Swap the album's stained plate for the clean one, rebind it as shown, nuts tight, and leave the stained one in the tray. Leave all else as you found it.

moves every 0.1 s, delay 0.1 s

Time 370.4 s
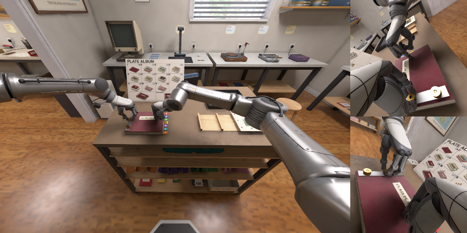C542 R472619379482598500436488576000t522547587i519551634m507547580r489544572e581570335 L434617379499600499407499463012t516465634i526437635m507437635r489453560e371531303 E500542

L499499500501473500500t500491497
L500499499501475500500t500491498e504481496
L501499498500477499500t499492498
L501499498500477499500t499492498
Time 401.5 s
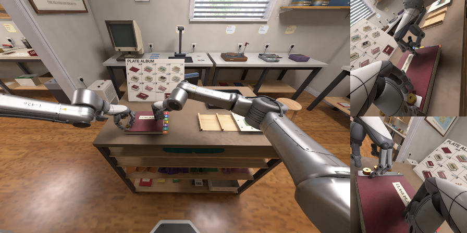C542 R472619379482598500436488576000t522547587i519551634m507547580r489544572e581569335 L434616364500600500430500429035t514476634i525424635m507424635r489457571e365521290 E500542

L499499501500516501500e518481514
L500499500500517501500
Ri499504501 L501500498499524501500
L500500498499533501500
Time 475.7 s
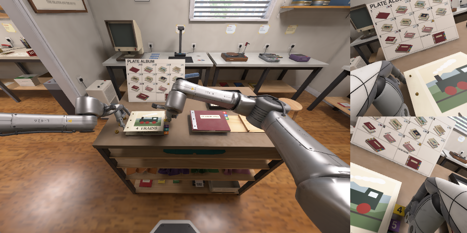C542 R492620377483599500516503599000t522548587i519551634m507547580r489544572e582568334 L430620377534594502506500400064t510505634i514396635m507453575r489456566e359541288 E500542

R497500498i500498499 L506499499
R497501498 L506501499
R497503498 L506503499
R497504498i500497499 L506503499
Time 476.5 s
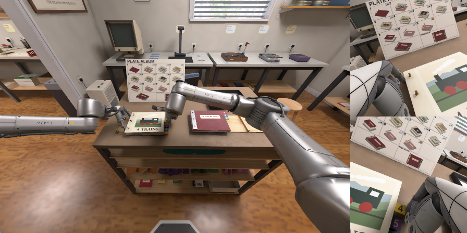C542 R491623377483599500516503599000t522548587i518556636m507547580r489544572e582570334 L430623377534594502507500400064t510504634i513396635m507453575r489456566e359543288 E500542

R501504498 L502506499t500498501i503501501m500500501r500500501
R502503499i501492497 L500507499t499502500i503495500m500500504r500501503
R503502499i501492497 L499507498t499504499i502492499m500500506r500501505
R505501499 L498501499t499505499i502492499
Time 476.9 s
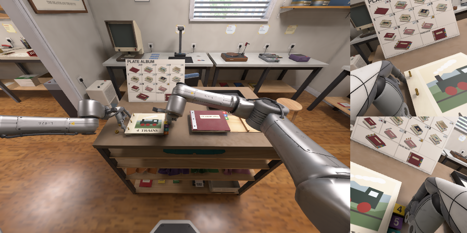C542 R492625377483598500516503599000t522548587i519551634m507547580r489544572e583571334 L430625377534594501507499400065t509505634i515395636m507453576r489456567e359544289 E500542

R507499499 L496499498i501494499
R507498499 L495498498
R505499499i499504502 Li500499500
Ri499505502 Li500501500
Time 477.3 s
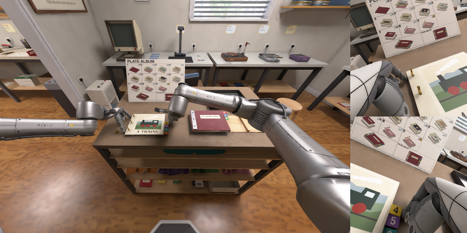C542 R494625377482598500516503599000t522548587i520546632m507547580r489544572e585571333 L428625376534594502506500400074t509510633i516387634m507453580r489457571e358544287 E500542

hold
R501499499i500502501
L501499499
R501495499 L501495499
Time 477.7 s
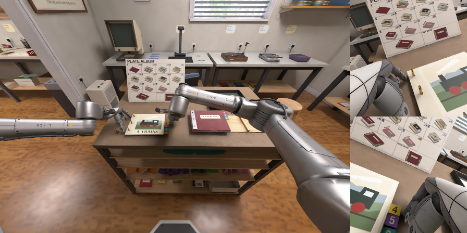C542 R494625377483598500516503599000t522548587i519551634m507547580r489544572e585571333 L428625376534594502506500400073t509510633i516388634m507453580r489457571e358544287 E500542

R501486499 L501486499
R503476499 L503477499e502483500
R509470499500500501500 L508470499500500499500
R520472500500500502500 L519471500500500498500
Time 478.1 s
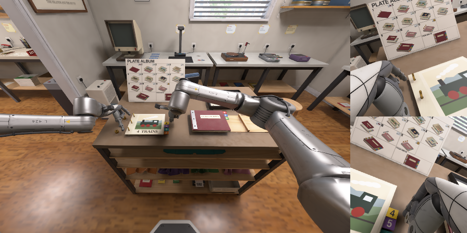C542 R495618377482598500516503599000t522548587i519551634m507547580r489544572e586568333 L428619377534594502506500400073t509510633i516388634m507453580r489457571e358540286 E500542

R538480503500500504500 L537479502500501496500
R553491505500500504500e549500479 L552490503501501496500
R559497506500500504500e552503474 L557497503500500497500
R558499504499500503500e550500472 L557499503500500497500
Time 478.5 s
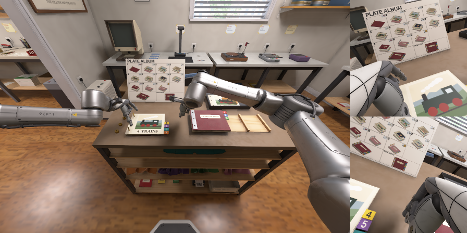C542 R511612379478598500516503599000t522548587i519551634m507547580r489544572e600564329 L444612378539592502506500400074t509510633i516388634m507453580r489457571e362539292 E500542

R558500504499500503500e547498470 L556500503501500496500
R558499504500500503500e544497468 L557499503501500496500
R559499505500501503500e540498467 L558499503501500496500
R560499505500501503500 L558499503501501497500
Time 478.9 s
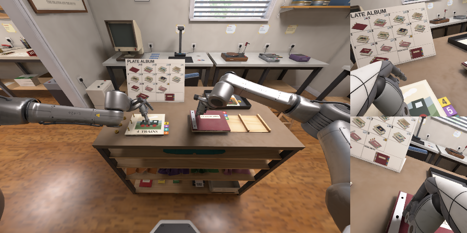C542 R535612381474596500515504599000t522548587i519551634m507547580r489544572e620563316 L468612380544590502506500400074t509510633i516388634m507453580r489457571e371545306 E500542

R560499505500500503500 L557500503501500497500e537514533
R559500505500500503500 L557500503500500497500
R558499505500500504500 L557499503500500496500
R557500504500501503500 L555499503501500496500
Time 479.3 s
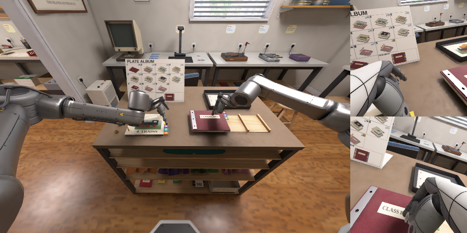C542 R559612384470595500516505599000t522548587i519551634m507547580r489544572e634561302 L491612382547588502505500400074t509510633i516388634m507453580r489457571e385551319 E500542

R555500504500501503500 L553500503501500497500e543515523
R550503504 L549503502501500497500e542512520
R540509503 L540508501
R526511501 L526510501
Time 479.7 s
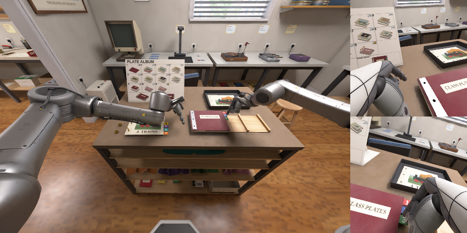C542 R580613387466594500516506598000t522548587i519551634m507547580r489544572e642559290 L513613384551586502505500400074t509510633i516388634m507453580r489457571e402556329 E500542

R511506500 L511505500
R502501499501500500500 L501501499
hold
R498498499
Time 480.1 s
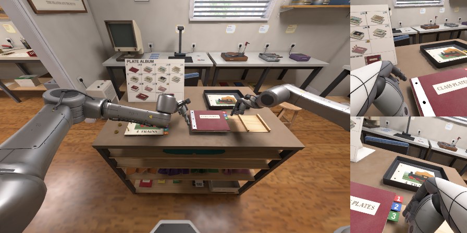C542 R585616387466594500516506599000t522548587i519551634m507547580r489544572e644560287 L518616384551586503505500400074t509510633i516388634m507453580r489457571e408560331 E500542

hold
hold
R498499499
R497499499 L498499499
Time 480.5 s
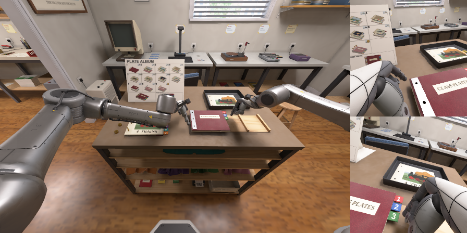C542 R585616387466594500516506599000t522548587i519551634m507547580r489544572e644560287 L518616384551586503505500400074t509510633i516388634m507453580r489457571e408560331 E500542

hold
hold
hold
R499499499 L499500499
R500503500 L500504499
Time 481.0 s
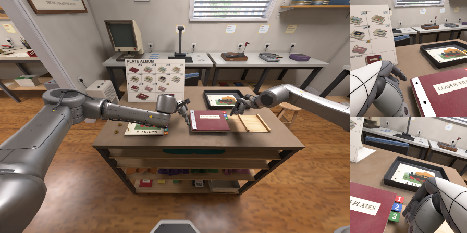C542 R585616387466594500516506599000t522548587i519551634m507547580r489544572e643560287 L518616384551586503505500400074t509510633i516388634m507453580r489457571e408560331 E500542

R500508500 L500509500
R500514500 L500514500
R501516500 L500516500
R500514499500500500500 L500514499
